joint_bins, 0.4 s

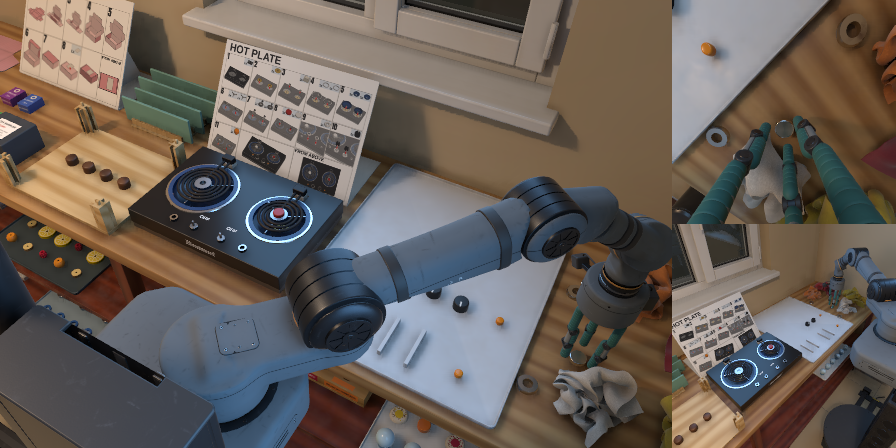R joints 43 -2 72 55 -16 62 32, 545 -429 35, 0 1 -100, 100 -1 0, 42. Torso joints 831. Base. Camera -229 -335 982, 62 35 -70, 50 -87 1

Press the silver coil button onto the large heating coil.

128 128 133 128 130 121 129 41 128 128 128 128
